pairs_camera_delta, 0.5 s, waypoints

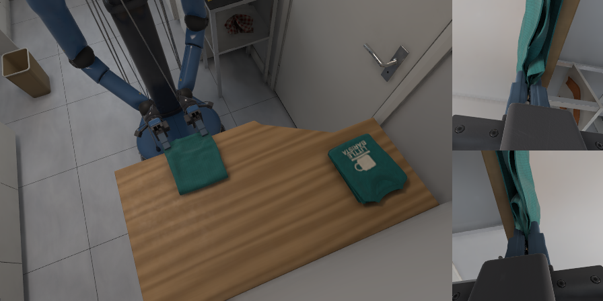R -239 -12 1104, 48 79 -39, -4 -43 -90, 8. L -90 -68 1124, 44 80 -40, 4 43 90, 8. Base. Camera 987, -4 -43 -90

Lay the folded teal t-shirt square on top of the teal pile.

R: position x=+5 y=-23 z=-95 rotation rx=+31.5 ry=-12.1 rz=+4.0 grip=-1 | L: position x=+5 y=-23 z=-93 rotation rx=+31.5 ry=-12.3 rz=+4.3 grip=+1 | base forward=+0 left=+0 turn_left=+0.0
